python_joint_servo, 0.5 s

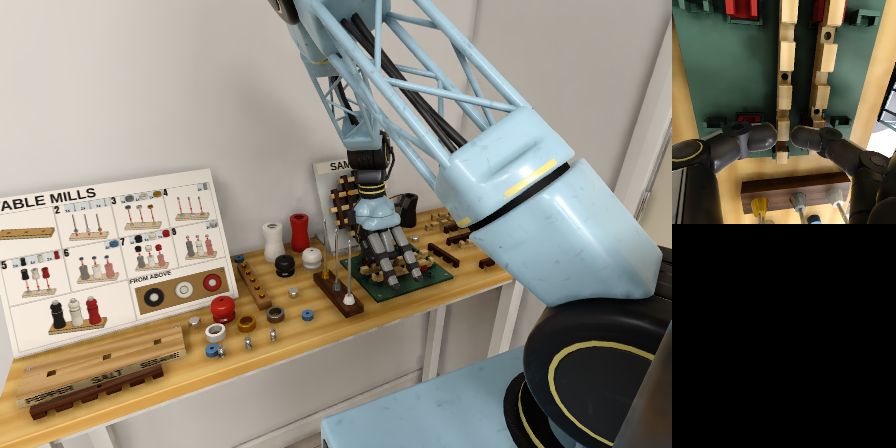R joints -27 48 -44 110 40 47 137, 644 -82 34, -12 -4 -99, -99 -6 12, 12, tips 0 -19 158, 30 123 158, 0 17 160, -30 124 158. Torso joints 524. Base. Camera -73 313 547, 83 -34 -44, -38 -93 -1
arm.servo_j([-0.472, 0.835, -0.774, 1.923, 0.697, 0.814, 2.385])
arm.gripper.move(0.012)
arm.move_thumb(0.000, -0.019, 0.158)
arm.move_index(0.030, 0.123, 0.158)
arm.move_middle(0.000, 0.017, 0.160)
arm.move_ring(-0.030, 0.124, 0.158)
torso.move(0.524)
base.move(0.000, 0.000, 0.000)

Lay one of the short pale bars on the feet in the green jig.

arm.servo_j([-0.409, 0.802, -0.761, 1.908, 0.623, 0.803, 2.207])
arm.move_thumb(0.000, -0.018, 0.158)
arm.move_index(0.030, 0.125, 0.157)
arm.move_ring(-0.030, 0.126, 0.156)
